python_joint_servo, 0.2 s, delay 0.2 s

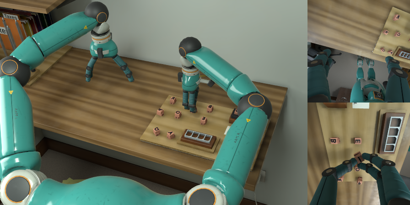R joints 122 50 -71 72 -81 102 60, 595 -130 966, -3 0 -100, -98 17 3, 4, tips 0 -12 143, 12 15 146, -12 4 142. L joints 152 55 -100 70 -56 100 -45, 556 142 1107, 0 0 -100, 0 -100 0, 126, tips 0 75 145, 12 -74 147, -12 -74 147. Torso joints 374. Camera -449 -288 1867, 74 21 -64, 20 -98 -9
right.servo_j([2.125, 0.878, -1.247, 1.252, -1.407, 1.775, 1.046])
right.gripper.move(0.004)
right.move_thumb(0.000, -0.012, 0.143)
right.move_index(0.012, 0.015, 0.146)
right.move_middle(-0.012, 0.004, 0.142)
left.servo_j([2.651, 0.962, -1.753, 1.226, -0.972, 1.741, -0.790])
left.gripper.move(0.126)
left.move_thumb(0.000, 0.075, 0.145)
left.move_index(0.012, -0.074, 0.147)
left.move_middle(-0.012, -0.074, 0.147)
torso.move(0.374)

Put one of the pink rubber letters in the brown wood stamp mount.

right.servo_j([2.113, 1.027, -1.216, 1.591, -1.347, 1.778, 0.477])
right.gripper.move(0.000)
right.move_thumb(0.000, -0.001, 0.139)
right.move_index(0.012, -0.001, 0.140)
right.move_middle(-0.012, 0.003, 0.142)
left.servo_j([2.640, 0.963, -1.755, 1.233, -0.972, 1.731, -0.789])
torso.move(0.378)
